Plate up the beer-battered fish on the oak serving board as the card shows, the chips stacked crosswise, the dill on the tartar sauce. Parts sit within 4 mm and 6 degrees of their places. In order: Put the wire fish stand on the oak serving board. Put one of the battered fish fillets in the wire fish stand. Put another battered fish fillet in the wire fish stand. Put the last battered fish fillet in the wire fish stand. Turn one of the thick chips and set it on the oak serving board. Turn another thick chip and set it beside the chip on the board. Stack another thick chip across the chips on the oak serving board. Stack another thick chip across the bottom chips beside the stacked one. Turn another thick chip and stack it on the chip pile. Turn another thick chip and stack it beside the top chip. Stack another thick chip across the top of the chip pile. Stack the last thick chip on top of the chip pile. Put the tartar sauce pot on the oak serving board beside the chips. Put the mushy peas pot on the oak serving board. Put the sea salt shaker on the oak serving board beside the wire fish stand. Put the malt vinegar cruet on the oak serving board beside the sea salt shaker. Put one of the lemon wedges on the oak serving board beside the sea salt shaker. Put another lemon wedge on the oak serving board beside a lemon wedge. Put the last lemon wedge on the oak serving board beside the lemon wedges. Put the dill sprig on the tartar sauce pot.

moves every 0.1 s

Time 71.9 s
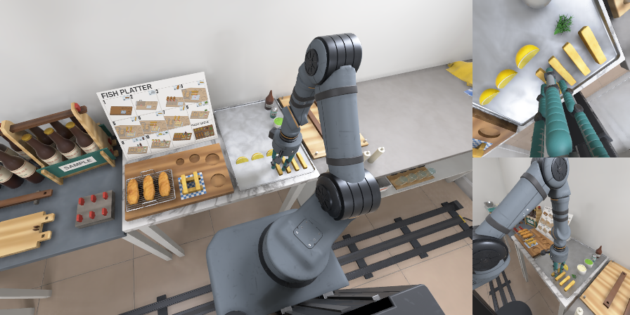C556 R551695367500600500597500526034e554564351

hold
hold
R500500500500499500486
hold
hold
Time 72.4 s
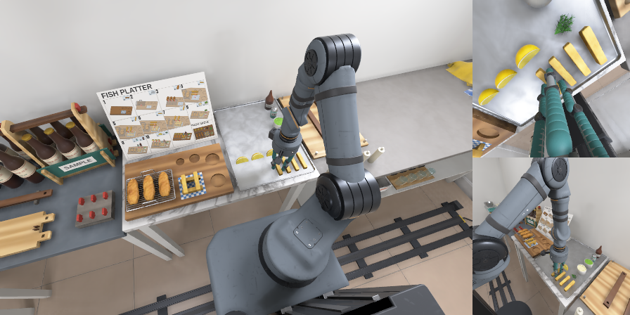C556 R551695367500600500596500527029e554564351

hold
hold
R500498500
R497491499500501500495
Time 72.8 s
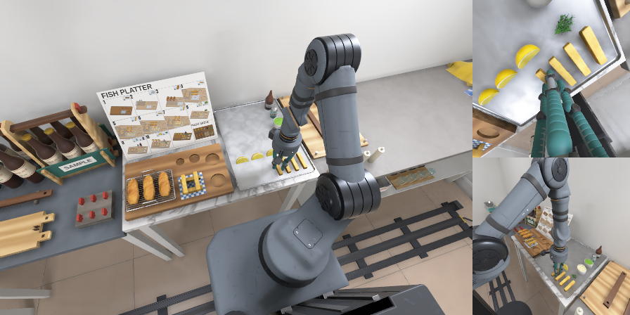C556 R551695367500600500596500527025e554564351

R491484498500499500500
R475483495500491500500
R458486492500483500500
R449490491500477500500
